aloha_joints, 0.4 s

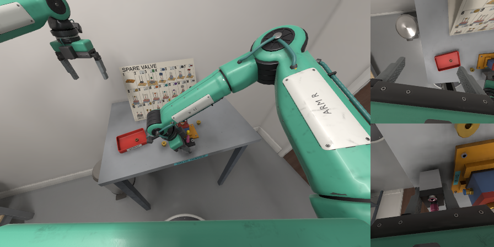R joints 110 -2 -120 105 -81 86 -8, 464 -6 43, 15 -48 -87, 96 30 0, 40. L joints 124 50 -109 83 110 -100 31, 626 378 301, 0 0 -100, 0 -100 0, 110. Torso joints 586. Camera 137 1 528, 69 -1 -72, -1 -100 0
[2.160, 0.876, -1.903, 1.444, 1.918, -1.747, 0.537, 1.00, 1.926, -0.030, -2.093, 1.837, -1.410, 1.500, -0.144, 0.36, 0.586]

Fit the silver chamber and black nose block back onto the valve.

[2.158, 0.879, -1.904, 1.448, 1.916, -1.743, 0.538, 1.00, 2.019, 0.003, -2.017, 1.808, -1.324, 1.578, -0.232, 0.27, 0.589]
